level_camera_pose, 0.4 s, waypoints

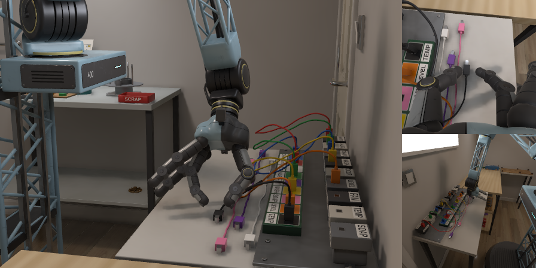R 31 351 983, -11 78 -62, -99 0 17, 29, tips 0 -27 176, 30 124 157, 0 25 178, -30 125 157. Base. Camera 394, 0 22 97, 100 0 0
R508588496489578438401500517029t500500500i500500500m500500500r500500500 B500500500

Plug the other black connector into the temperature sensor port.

R507592495490578438401500516029t500499500
